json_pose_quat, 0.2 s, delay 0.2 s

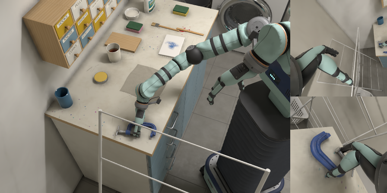R 630 -211 14, 17 -6 -98, 55 83 5, 76, tips 12 -1 105, 17 87 105, 3 87 105. L 450 129 615, 0 0 -100, -100 0 0, 81, tips 13 10 103, 18 -89 104, 3 -89 105. Camera 808 527 1290, -17 -57 -80, -93 36 -5
{"right": {"position": [0.630, -0.211, 0.014], "rotation": [0.090, 0.291, 0.953, -0.003], "gripper": 0.076, "thumb": [0.012, -0.001, 0.105], "index": [0.017, 0.087, 0.105], "middle": [0.003, 0.087, 0.105]}, "left": {"position": [0.450, 0.129, 0.615], "rotation": [0.001, 0.707, -0.707, 0.000], "gripper": 0.081, "thumb": [0.013, 0.010, 0.103], "index": [0.018, -0.089, 0.104], "middle": [0.003, -0.089, 0.105]}}

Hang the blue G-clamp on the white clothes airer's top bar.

{"right": {"position": [0.634, -0.210, 0.017], "rotation": [0.089, 0.262, 0.961, -0.004], "gripper": 0.080, "thumb": [0.012, -0.005, 0.105], "index": [0.017, 0.089, 0.105], "middle": [0.003, 0.090, 0.105]}, "left": {"position": [0.450, 0.128, 0.616], "rotation": [0.000, 0.707, -0.707, 0.000]}}
